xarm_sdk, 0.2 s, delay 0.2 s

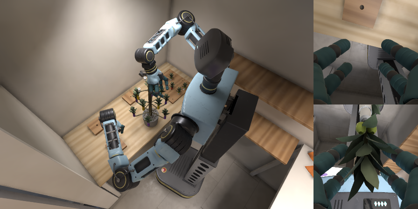R 272 -9 484, -42 -2 -91, 3 -100 0, 42, tips 18 -30 131, 19 29 131, -19 29 131, -19 -29 131. L 431 245 244, 0 0 -100, 0 -100 0, 39, tips 19 28 131, 19 -28 131, -19 -28 131, -19 28 131. Base. Camera 16 495 1201, 27 -49 -83, -87 -50 1
right.set_servo_cartesian([271.7, -8.8, 484.1, 179.8, 24.6, 1.7])
right.set_gripper_position(320)
right.move_thumb(18.2, -29.7, 131.5)
right.move_index(18.6, 28.6, 131.5)
right.move_middle(-18.6, 28.7, 131.2)
right.move_ring(-18.6, -28.6, 131.2)
left.set_servo_cartesian([430.7, 245.1, 243.9, 179.9, 0.1, 0.0])
left.set_gripper_position(296)
left.move_thumb(18.6, 27.5, 131.2)
left.move_index(18.6, -27.5, 130.9)
left.move_middle(-18.6, -27.5, 130.9)
left.move_ring(-18.6, 27.7, 131.2)
base.move(0.0, 0.0, 0.0)

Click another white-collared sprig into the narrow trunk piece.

right.set_servo_cartesian([237.4, -89.8, 474.4, 180.0, 25.0, 13.7])
right.set_gripper_position(349)
right.move_thumb(18.2, -30.9, 131.9)
right.move_index(18.6, 31.0, 131.5)
right.move_middle(-18.6, 30.3, 131.3)
right.move_ring(-18.6, -31.4, 131.3)
left.set_servo_cartesian([430.3, 245.3, 244.0, 180.0, 0.2, 0.0])
left.set_gripper_position(298)
left.move_thumb(18.6, 27.9, 131.3)
left.move_index(18.6, -27.7, 131.7)
left.move_middle(-18.6, -27.7, 131.7)
left.move_ring(-18.6, 27.6, 131.5)
base.move(0.2, -0.2, 0.0)
